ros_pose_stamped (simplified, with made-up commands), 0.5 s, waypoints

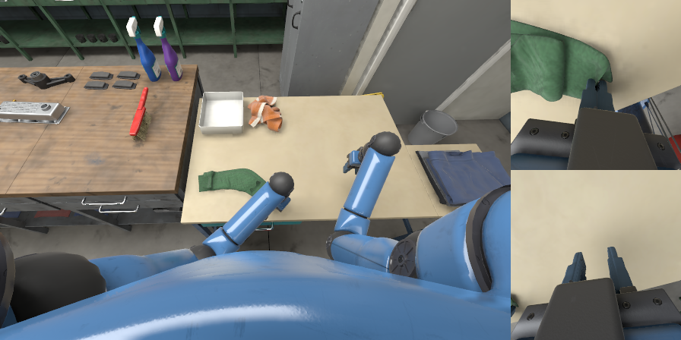R 454 -406 901, 17 -3 -98, -19 -98 0, 35. L 359 -90 814, 5 4 -100, -72 -69 -7, 5. Base. Camera 95 -4 1596, 48 -3 -88, -6 -100 0
right_pose: {position: {x: 0.4539, y: -0.4055, z: 0.9014}, orientation: {x: 0.991, y: -0.097, z: 0.086, w: 0.007}}
right_gripper: {position: 0.0351}
left_pose: {position: {x: 0.3586, y: -0.0901, z: 0.8139}, orientation: {x: -0.920, y: 0.390, z: -0.013, w: 0.030}}
left_gripper: {position: 0.0045}
base: {forward: 0.0000, left: 0.0000, turn_left: 0.000}

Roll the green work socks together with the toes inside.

right_pose: {position: {x: 0.4543, y: -0.4056, z: 0.9012}, orientation: {x: 0.991, y: -0.097, z: 0.086, w: 0.007}}
left_pose: {position: {x: 0.3608, y: -0.0875, z: 0.8107}, orientation: {x: -0.920, y: 0.390, z: -0.012, w: 0.030}}
left_gripper: {position: 0.0058}
base: {forward: 0.0001, left: 0.0000, turn_left: 0.000}
